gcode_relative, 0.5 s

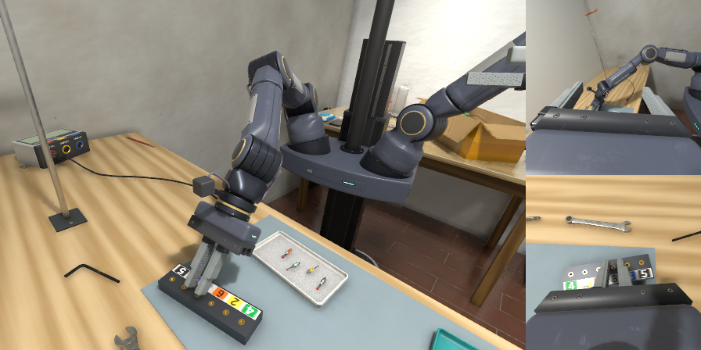R 775 -14 47, 64 -3 -77, -5 -100 0, 14. L 456 280 389, 27 -96 -7, -92 -23 -32, 110. Camera 994 225 405, -77 -46 -45, -54 84 7

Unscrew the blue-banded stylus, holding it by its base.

T1 G91 G1 X0.2 Y2.4 Z0.8 A0.3 B-0.3 C-22.5 S14.2
T2 G91 G1 X-0.1 Y0.1 Z0.0
